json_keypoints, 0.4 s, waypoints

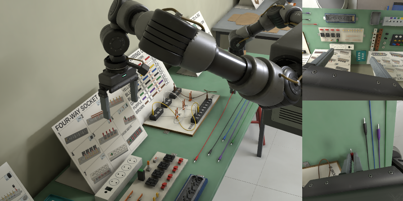R 545 -454 40, 0 0 -100, -98 -20 0, 8. L 450 470 429, 0 0 -100, 0 100 0, 110. Base. Camera -252 1170 998, 56 -67 -49, -78 -62 -5
{"right": {"points": [545.3, -453.7, 159.5, 559.1, -451.0, 39.6, 531.9, -456.7, 39.5]}, "left": {"points": [450.0, 470.1, 549.3, 450.0, 535.1, 429.3, 450.0, 405.1, 429.3]}, "base": [0.0, 0.0, 0.000]}

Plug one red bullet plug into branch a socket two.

{"right": {"points": [554.5, -501.2, 138.6, 565.0, -499.7, 18.6, 545.4, -503.8, 18.5]}, "left": {"points": [450.0, 470.3, 549.1, 450.0, 535.3, 429.1, 450.0, 405.3, 429.0]}}
